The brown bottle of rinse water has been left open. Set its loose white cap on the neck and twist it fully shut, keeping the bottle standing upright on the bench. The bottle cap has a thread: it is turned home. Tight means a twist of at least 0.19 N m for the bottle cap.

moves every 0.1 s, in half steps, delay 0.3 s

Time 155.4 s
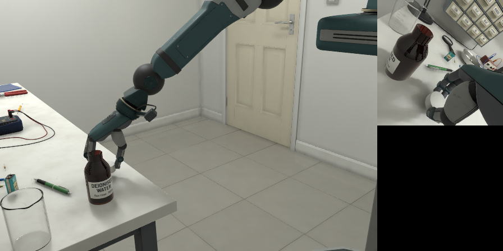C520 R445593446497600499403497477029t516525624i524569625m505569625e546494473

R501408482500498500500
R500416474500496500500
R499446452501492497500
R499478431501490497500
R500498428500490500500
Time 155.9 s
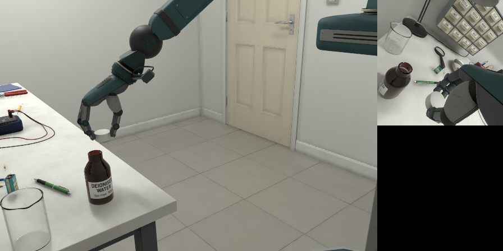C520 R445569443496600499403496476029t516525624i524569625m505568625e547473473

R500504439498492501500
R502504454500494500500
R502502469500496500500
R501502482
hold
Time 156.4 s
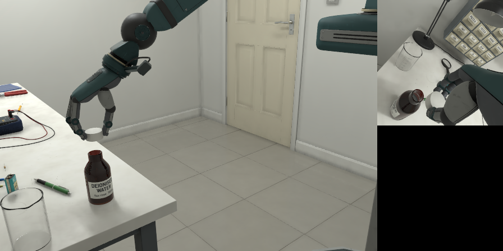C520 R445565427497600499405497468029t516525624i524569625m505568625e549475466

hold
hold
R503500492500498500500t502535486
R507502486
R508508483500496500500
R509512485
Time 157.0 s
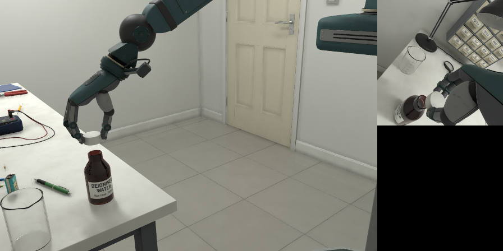C520 R445565424497600499406497467029t516525624i524569625m505568625e549478464

R505514491
R501512497
R500510500
R500508500
R502510499
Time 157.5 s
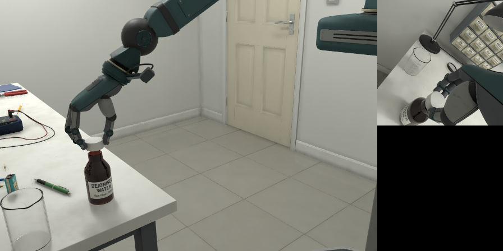C520 R447568420498600499406497465029t515525624i524569625m505569625e549479463

R502510499
R500512500
R501514502
R501518502500500500500
R501520502
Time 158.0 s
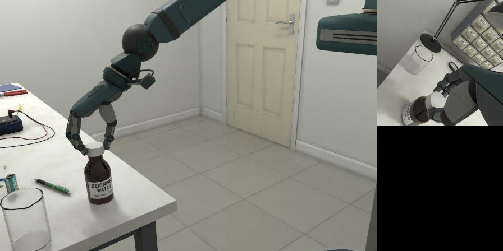C520 R447570420497600499406497465029t515525624i524569625m505569625e549481463

R503520501
hold
hold
R503514501
R503508501
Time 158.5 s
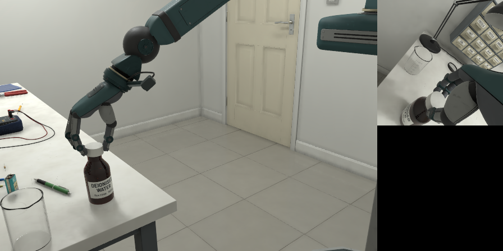C520 R447571420496600498406495465029t515525624i524569625m505568625e549482463

R503502501
R503498501
R501494502
R498492501
R498494501
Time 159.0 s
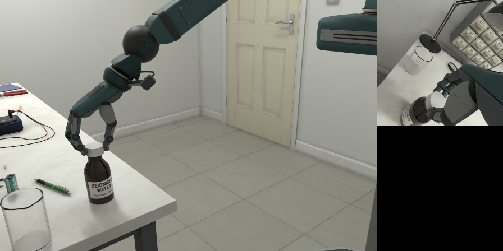C520 R447570420496600498406496465029t515525624i524569625m505568625e549481463

hold
hold
R501502502
R502502504
R501504502
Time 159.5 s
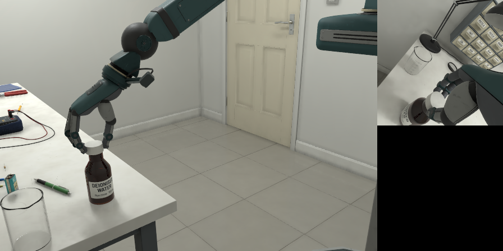C520 R447569420497600499406497465029t515525624i524569625m505568625e549481463

R500504500
R500506500
R501506502
R501510502
R502514499
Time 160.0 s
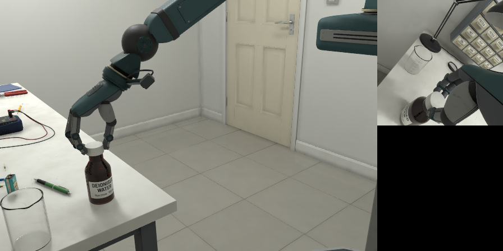C520 R447570421497600499406497465029t515525624i524569625m505568625e549482463

R502518499
R503522501
hold
hold
R503514501
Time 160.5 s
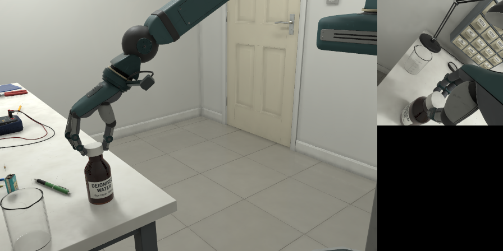C520 R447571420497600499406496465028t514525624i524569625m505569625e549483463

R503510501t503534487i497480493m501481492
R503506501
R503502501
R501500502
R500498500
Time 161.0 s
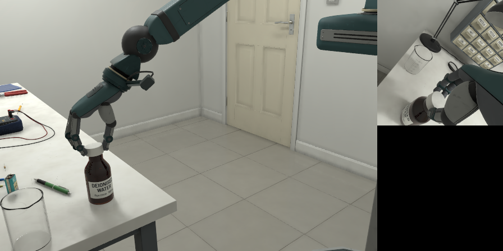C520 R447571420497600499406497465028t514526624i524569625m505569626e549483463

Rt505535487i497481494
hold
hold
Rt506536486
hold
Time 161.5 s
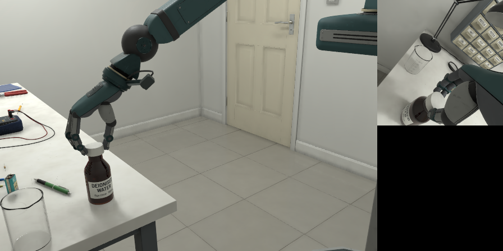C520 R447570420497600499406497465029t513525624i524568625m507569625e549482463

hold
R500500500
hold
R500502500
hold
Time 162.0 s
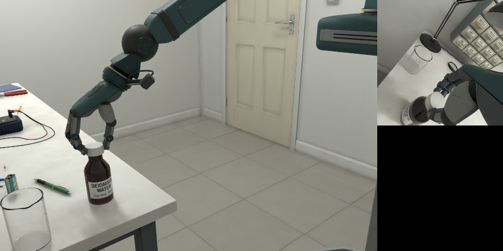C520 R447570420497600499406497465029t514525624i523569625m507569625e549482463

R500502500
R500504500
R501504502
hold
hold
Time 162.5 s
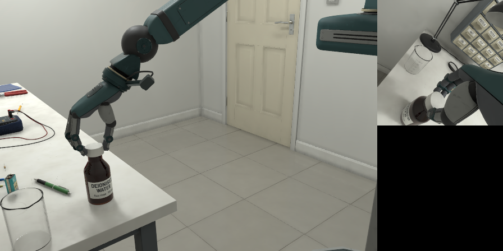C520 R447571420497600499406497465029t514525624i523569625m507569625e549482463

R502500499
hold
Rt506536486m499482493
hold
R501502502
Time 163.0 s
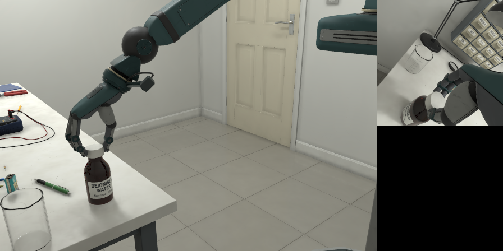C520 R447571420497600499406497465029t514525624i523569625m507569625e549483463

R501506502
R500508500
R500510500
R500508500
hold
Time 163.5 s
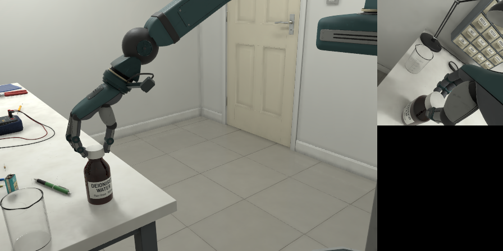C520 R447572420497600499406497465029t516524624i523569625m506568625e549483463

hold
R501512502
R501520502499502498500
R501524502492512497500
R502528504482524494500
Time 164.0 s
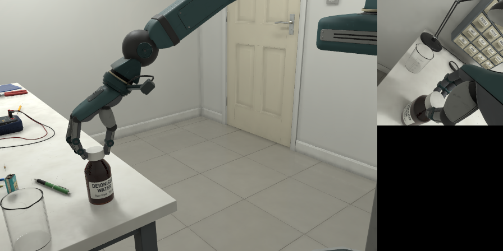C520 R447573420497600499406497465029t517524624i523569625m506568625e549484463

R502530506473536492500
R502530506464544492500
R503532507461548495500
R505532507460544498500
R504534505463536500500
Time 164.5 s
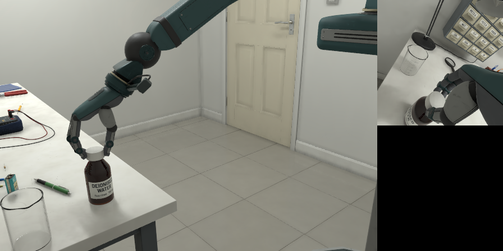C520 R447573421498599486402495481029t517524624i523568625m506567624e549484464

R505532502470528500500
R504530500482516499500
hold
hold
R501522497t500529490i499486496m499487496
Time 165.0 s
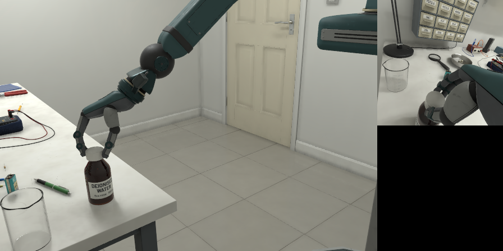C520 R447574421487589456402495519029t518524624i523569625m506567624e549478465

R501516497t500510498i500495499m500496499
R501512497t500499500i500501500m500501500
R501504497t500497500i499503500m501503500
R502500499t500495500i499505500m500506501
R502496499502498499500t498495500i499505500m500507501
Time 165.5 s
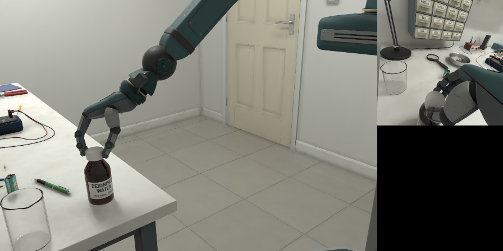C520 R447574421486588454402496521030t518523624i524569625m506567624e549477465

R498492496516486497500t498498500i500502500
R498492494531470496500t498500500m500501501
R496494491545454498500t498501500
R496494491554440503500t499501500
R501494491554434510500t499501500
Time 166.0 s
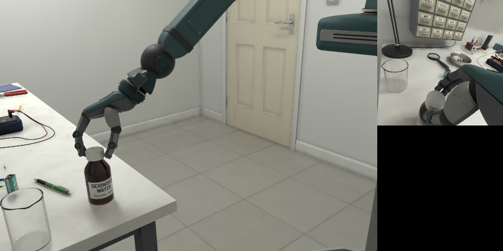C520 R447574421490590458401497517042t517517624i523575626m506575625e549477465

R504496490552432515500
R504498490548432521500
R508500492547434528500
R509502496544436536500
R511502495542440543500t500506500i500494500m500494500
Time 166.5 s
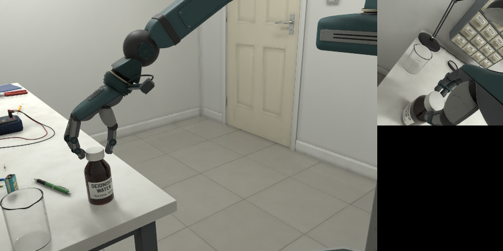C520 R447572420495600501408496461041t515519624i524575625m506574625e549483463

R512504497535452542500t500512500i500488500m500488500
R508504499526466535500t500503500i500497500m500498500
R505504502515482520500t500510498i499497499m500497498
R502504504505494507500t502525492i498491497m500491495
Rt504536486i498484495m499484493
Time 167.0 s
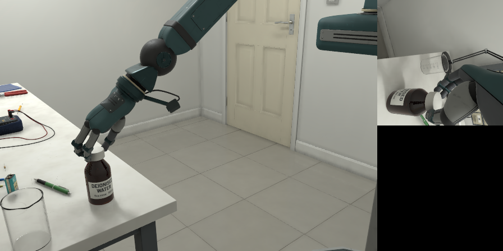C520 R447572420454585526445496417032t515522625i524570626m506570626e551476460

Ri498483495
R501504502t504535486i498480494m500481492
R501510502
R501516502
R501522502499502498500
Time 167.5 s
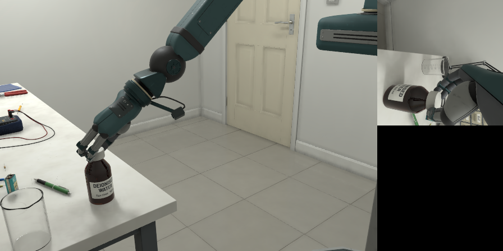C520 R448573420445579527452497412029t516526624i524570625m505570625e551475460

R498524501495510487500
R496524502487518475500
R494524502480530467500
R493522505475538463500
R494522507472544464500
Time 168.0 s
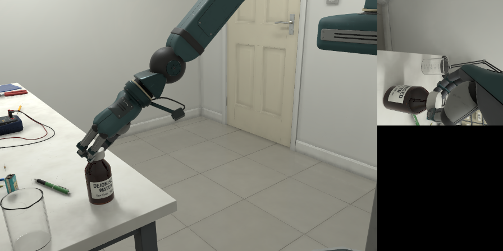C520 R448573420447581527450496414029t514524624i524569625m506569624e551476460

R494524507469548468500
R496526506468548470500
R499526507468550475500t509537486m499483495
R499528507465550480500
R501528506464552483500
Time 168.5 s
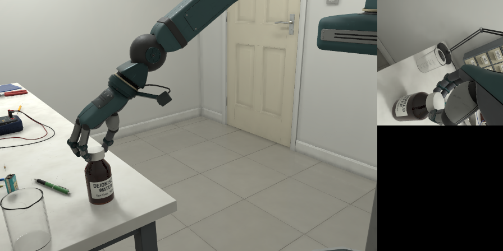C520 R447573420481597516422495437029t510524624i524567625m507568623e550483461

R503530507461552486500
R504532505461550490500
R507532506458548494500
R507532506457546496500
R506532504461538499500
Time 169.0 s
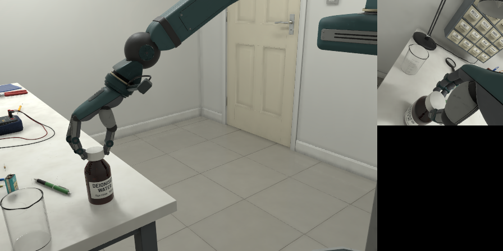C520 R446573421498599487402495480028t511525624i525568625m507568624e549484464

R507530501470528502500
R504528498483516501500
R503528497493506499500
hold
hold
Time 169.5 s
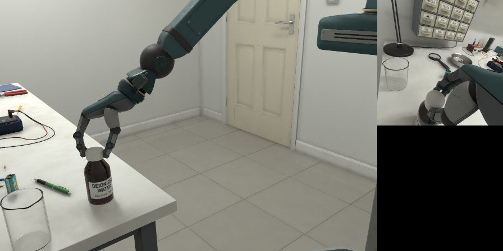C520 R447574422488589456402496519029t513525624i525569626m507569624e549478465

R502520495t502519495i498490498m499492498
R500514496t499500500i500499500m500499500
R500510496t500498500i500502500m500502500
R501504497t500496500i500504500m501504500
R499500498t500496500i500505500m500506501
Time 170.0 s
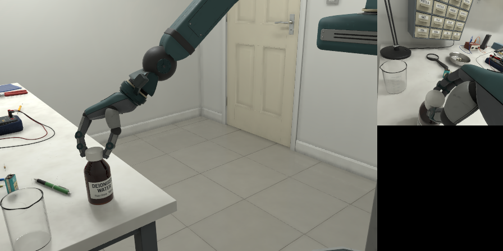C520 R447574422487588454402496521029t514525624i525570626m507568624e549478465

R499494498502498499500t501496500i499503499m500506501
R499492498516486497500t501498500i499500499m499504501
R496492495532470497500m499500501
R496492491545454498500
R498494490553442501500m500499500
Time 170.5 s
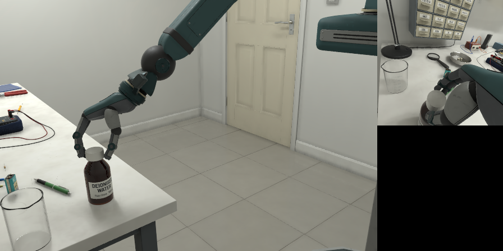C520 R447574421489589456402497519041t515519624i524575625m507575625e549477465

R500494489553434508500t500500501
R502496490552432515500
R505496491549432523500
R508500492547432528500
R508502494544436536500
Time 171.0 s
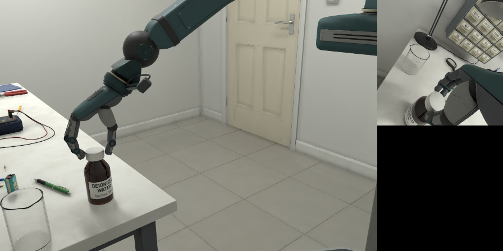C520 R446573420497600497405496468041t515519624i524574625m506574625e549484463

R509504496542440543500t500507500i500495500m500494500
R512504497535452542500t500512500i500489500m500488500
R510504498526466535500t500508500i500492501m500492500
R504502500513482521500t501510497i499499499m500497498
R502504504t502525492i498493497m500492495
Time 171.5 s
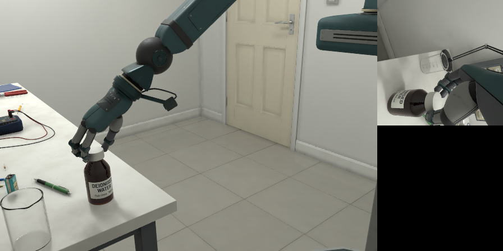C520 R447573420458587526442496419034t515522625i524572625m506571626e550478460

Rt503536486i498487495m499486493
R501502502500500500500i498484495m499483492
R501504502t504535486i498481495m499480492
R501508502
R501514502
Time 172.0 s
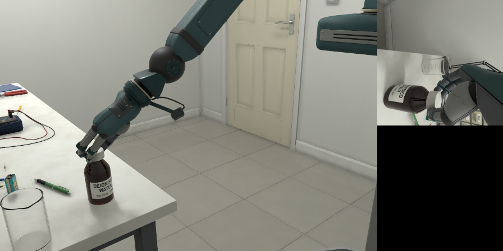C520 R447573420445579527452497412030t515526624i524571625m506571625e551475460

R501520502499502498500
R498520501495510487500
R496520502487518475500
R494520502480530467500
R493520505474538463500t508537485m501482493
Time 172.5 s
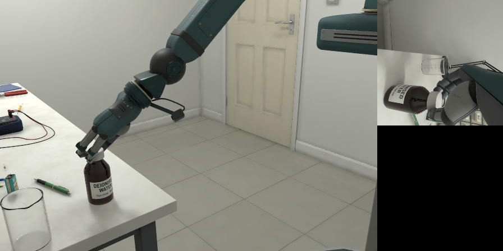C520 R447573420445579527451496413029t513525624i524569625m505570625e551476460

R493520505472544464500
R494522507471546467500
R496522506469548472500
R499524507466550475500
R499526507465550478500
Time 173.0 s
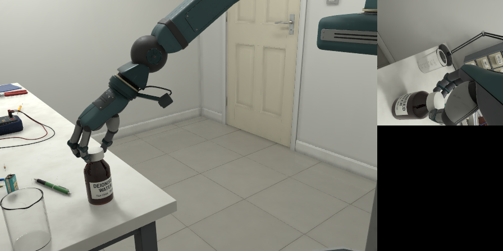C520 R447574420478596518425495434028t510525624i525568625m507569624e550482461

R501528506464550483500
R502528506461552486500
R504530505460550489500
R504530505458548494500
R506530504458546498500
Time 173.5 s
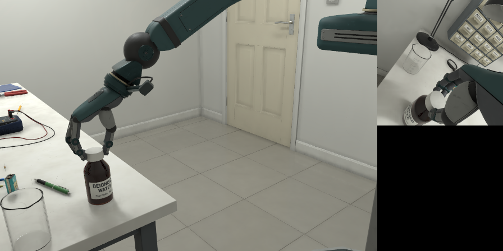C520 R446574421497600491403495475028t511526624i525569625m507569624e549486463

R505530502461538501500
R504530500470528500500
R504528498482516499500
R503526497493506499500
hold
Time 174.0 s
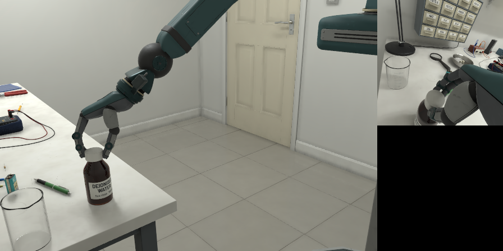C520 R447574421489590458401495516029t514526624i525570626m507569624e549479465

hold
R500518496t501519495i498490498m499492498
R500514496t499500500i500499500m500499500
R498510496t500498500i500502500m500502500
R499504498t500496500i500504500m501504500
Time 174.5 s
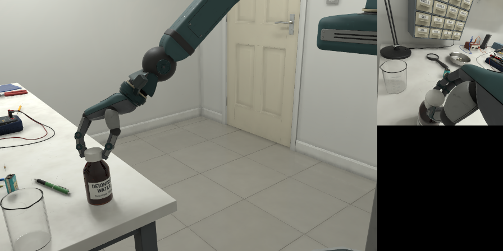C520 R447575421487588454402496521028t516526624i526571626m507568624e549478465

R499500498t500494500i499505500m500506501
R499494498502498499500i499503499m500507501
R498492496514486498500t500498500i499500499m499504501
R498492494532470497500m499500501
R497494493545454498500i499499500
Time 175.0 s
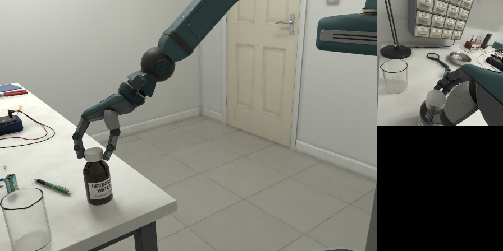C520 R447575421488588454402497521040t515520624i525576626m507573624e549478465

R496492491553442501500
R498492490553436508500
R502494490549434514500
R505498491548432521500
R508500492547434528500
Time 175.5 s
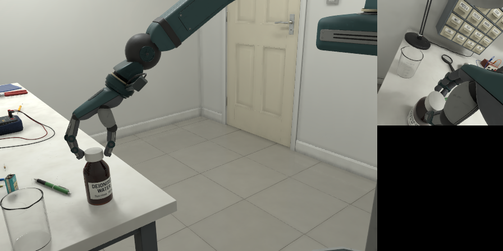C520 R446573420499599487402496481041t515519624i524575625m506575625e549483464

R508502494544436536500
R511504495541440539500t500505500i500495500m500494500
R511504495534452540500t500511500i500489500m500488500
R508502499526466535500t500511500i500489500
R505502502513482521500t500505499i500500499m500499499
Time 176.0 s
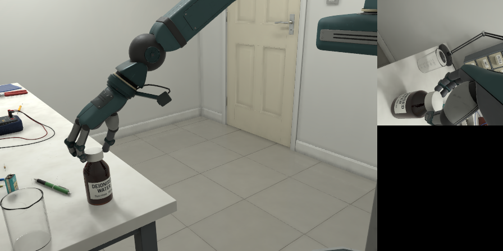C520 R446573420470593523433496426040t515519624i524575625m506574625e550481461

R502502504t501520494i499495498m500493496
Rt503533488i498488496m500487493
R501502502t503534486i498484495m499483492
R501504502t503535486i497481494m499479491
R501508502
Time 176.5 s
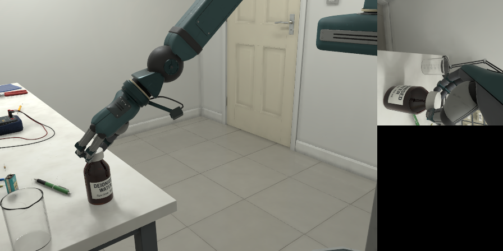C520 R447573420446580527451496413031t515525624i524570625m506570626e551476460

R501514502m500480492
R501520502501502497500t504535486i498482495
R498520501495508487500
R496522502488518477500
R494522502480530469500
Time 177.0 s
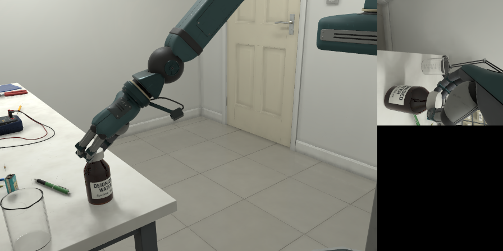C520 R447573420446580527451496413029t514525624i523569625m506569625e551476460

R493520505474538465500
R493522505472544464500
R494522507470546469500
R497522508469548474500
R499524507468548477500
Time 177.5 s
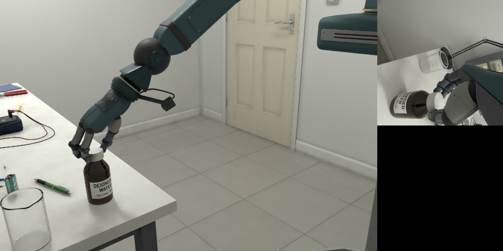C520 R447574420472593521431495428029t510524624i524567624m507569625e550481460

R499526507467550479500
R501528506464550483500
R502530506462550488500t508536486m499483494
R504530505461548490500
R506530504460548493500
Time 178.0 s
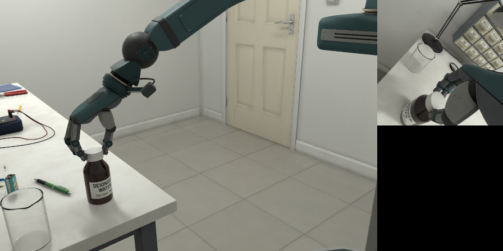C520 R446574420496600498406496466028t511525624i524568625m507568624e549487463

R506530504459546496500
R508530503462538499500
R507530501470528502500
R506528498483516501500
hold
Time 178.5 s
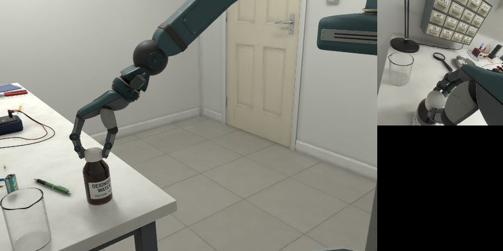C520 R446574421492593464401496510029t513525624i525569625m506568624e549481465

R503526497
hold
Rt503527491i498485496m500487496
R500520496t501509498i499495499m500495499
R500514496t500499500i500501500m500501500
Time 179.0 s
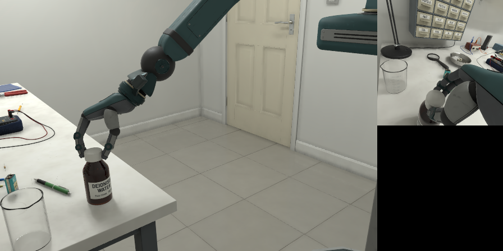C520 R446575421487588455402496520028t515526623i525570626m506568624e549479465

R500508496t500497500i500503500m500503500
R501504497t500496500i500505500m500505501
R500498500
R500492500502498499500i500501500m500502500
R498492496514486498500t500498500
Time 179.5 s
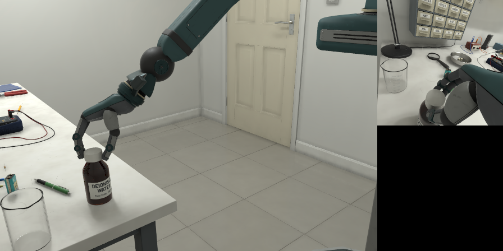C520 R446575421488589455402497520034t515523624i525573626m506571624e549479465

R497492493531470496500i499499500m500500501
R497492493545454498500t500499501m500501501
R496492491551442502500
R498494490551436509500
R502496490550434516500t501500500
